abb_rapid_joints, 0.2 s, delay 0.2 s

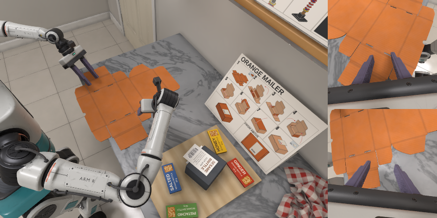R joints 65 59 -59 91 -79 82 -22, 501 -250 892, 7 49 -87, 78 -57 -26, 71. L joints 82 57 -94 106 -75 50 -31, 468 127 855, 11 -59 -80, -95 -29 8, 50. Torso joints 315. Base. Camera 148 -666 1694, 42 39 -82, 67 -74 0
T_ROB_R: MoveAbsJ [64.5,58.9,-58.6,91.3,-78.9,81.7,-22.5], vmax, fine, tool0;
T_ROB_R: g_MoveTo 70.5;
T_ROB_L: MoveAbsJ [81.8,57.2,-93.7,106.1,-74.7,50.5,-31.3], vmax, fine, tool0;
T_ROB_L: g_MoveTo 50.2;
Set_torso [315.0];
Set_base [0.0,0.0,0.0];

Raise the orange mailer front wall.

T_ROB_R: MoveAbsJ [62.9,51.5,-53.0,62.1,-55.4,93.1,-28.0], vmax, fine, tool0;
T_ROB_L: MoveAbsJ [66.7,69.9,-88.8,111.2,-47.7,43.5,-35.8], vmax, fine, tool0;
Set_base [0.0,-0.1,0.0];
